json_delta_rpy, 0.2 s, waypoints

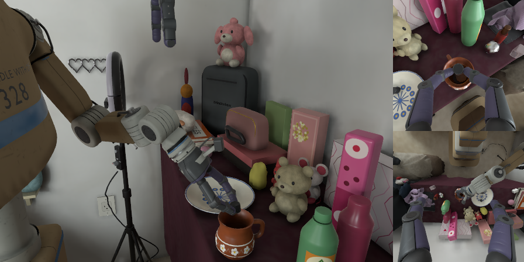R 336 -86 482, 0 0 -100, 0 100 0, 126, tips 0 -74 146, 0 74 147. L 476 -64 127, 59 -33 -73, -50 -87 -1, 18, tips 0 18 146, 0 -17 147. Camera 267 -577 496, 23 91 -34, 97 -25 0

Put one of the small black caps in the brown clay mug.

{"right": {"position": {"x": 0.1, "y": 0.0, "z": 0.0}}, "left": {"position": {"x": 1.1, "y": 0.1, "z": -1.7}, "rotation": {"roll": -0.1, "pitch": 0.0, "yaw": -0.1}, "grip": 0.03, "thumb": {"thumb_x": 0.0, "thumb_y": -3.3, "thumb_z": -1.1}, "index": {"index_x": 0.0, "index_y": 5.7, "index_z": -1.5}}}
